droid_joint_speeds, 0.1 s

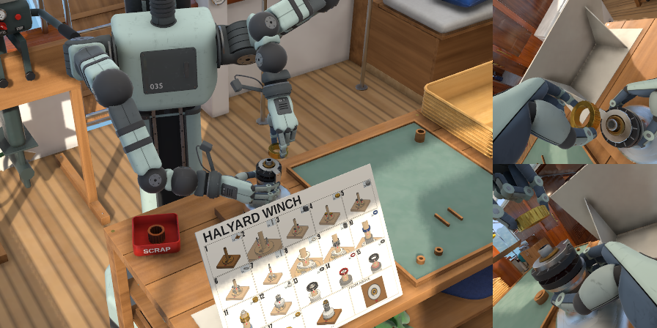R joints 108 -11 15 79 -61 18 27, 497 186 129, -38 91 -14, 92 38 0, 44, tips 13 11 104, 17 67 105, 3 68 105, -10 69 102. L joints 144 37 58 109 69 -6 -15, 513 203 230, -3 -1 -100, -99 -12 3, 24, tips 12 -15 104, 12 -64 105, 6 -38 52, -8 -36 47. Torso joints 696. Base. Camera 1838 -141 1172, -79 16 -59, 20 98 0

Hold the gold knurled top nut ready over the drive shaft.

[-0.07, 0.00, -0.02, -0.04, -0.02, 0.00, -0.04, 0.64, 0.000, 0.000, 0.000, 0.000, 0.000, 0.000, 0.000, 0.000, 0.000, 0.000, 0.000, 0.000, 0.01, -0.13, -0.02, 0.12, 0.16, 0.14, 0.55, 0.89, 0.000, 0.000, 0.000, 0.000, 0.000, 0.000, 0.000, 0.000, 0.000, 0.000, 0.000, 0.000, 0.000, 0.000, 0.000, 0.00]
